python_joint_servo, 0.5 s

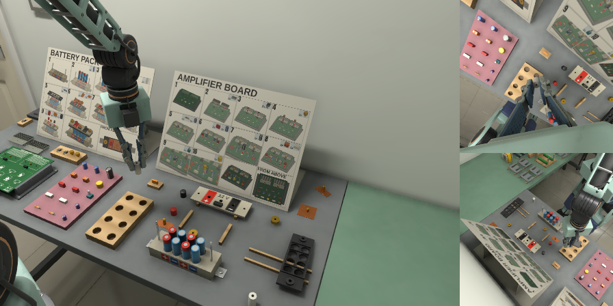R joints -44 30 -10 108 8 42 -40, 412 281 149, 1 1 -100, 94 -34 0, 15. Torso joints 395. Base. Camera 81 -350 675, 58 55 -59, 70 -72 2
arm.servo_j([-0.770, 0.528, -0.173, 1.881, 0.138, 0.730, -0.705])
arm.gripper.move(0.015)
torso.move(0.395)
base.move(0.000, 0.000, 0.000)

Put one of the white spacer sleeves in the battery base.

arm.servo_j([-0.612, 0.338, -0.166, 2.202, 0.098, 0.604, -0.938])
arm.gripper.move(0.008)
